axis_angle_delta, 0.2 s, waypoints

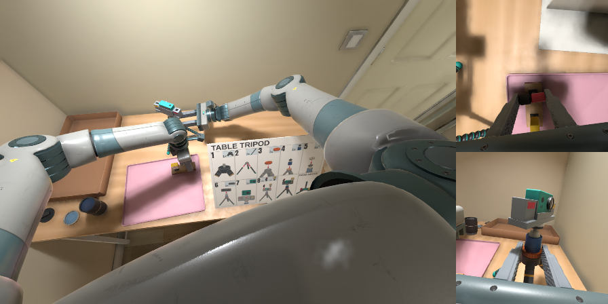R 713 -8 938, 30 94 -13, 95 -31 0, 40. L 526 -6 846, 0 0 -100, -100 8 0, 55. Base. Camera 118 -27 1611, 44 -20 -87, -40 -92 0

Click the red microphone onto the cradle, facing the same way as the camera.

right position: 0.0 0.0 0.0; rotation: -0.97 -0.04 0.22 0.3; gripper: 3.1
left position: 0.1 0.0 0.3; rotation: -0.48 -0.87 0.09 0.1; gripper: 4.6
base: 0.0 0.0 0.0
